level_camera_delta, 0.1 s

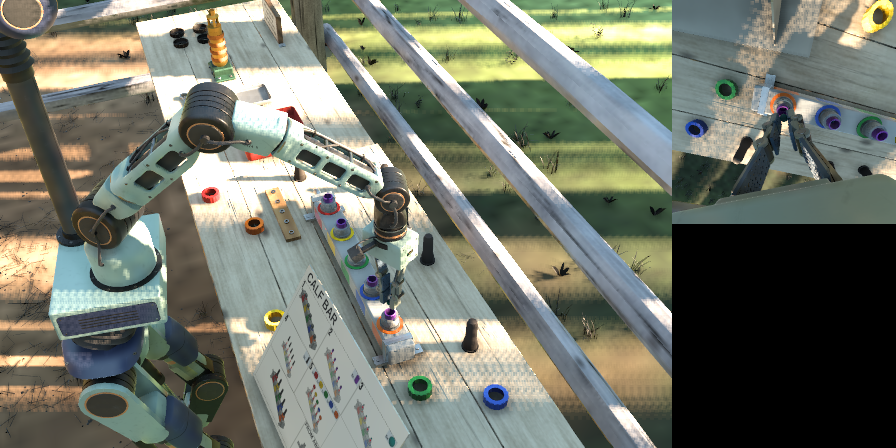R 56 1126 1064, 0 100 0, -75 0 66, 13. Base. Camera 1268, -3 65 76, 100 5 0

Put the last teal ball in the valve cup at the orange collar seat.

R501508499500500500498
